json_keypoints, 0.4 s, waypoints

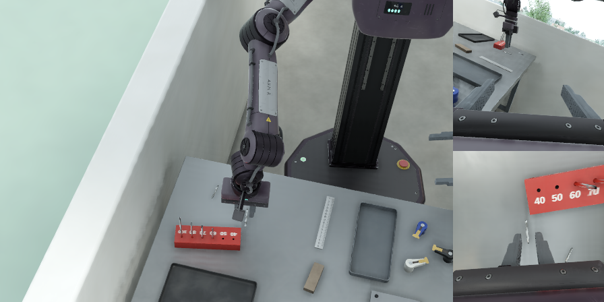R 582 -393 46, -12 1 -99, -6 -100 0, 22. L 438 79 111, 4 -99 -11, -97 -6 25, 110. Camera 1531 -391 1437, -63 -3 -77, -6 100 1
{"right": {"points": [596.3, -393.6, 165.2, 583.4, -372.1, 46.0, 580.8, -413.7, 46.0]}, "left": {"points": [433.9, 198.3, 124.3, 375.4, 75.1, 127.5, 501.0, 83.1, 94.9]}}

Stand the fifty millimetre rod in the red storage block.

{"right": {"points": [604.2, -389.9, 153.5, 586.7, -368.2, 35.0, 584.1, -409.7, 35.1]}, "left": {"points": [433.7, 198.5, 124.1, 375.0, 75.3, 127.3, 500.7, 83.2, 94.9]}}
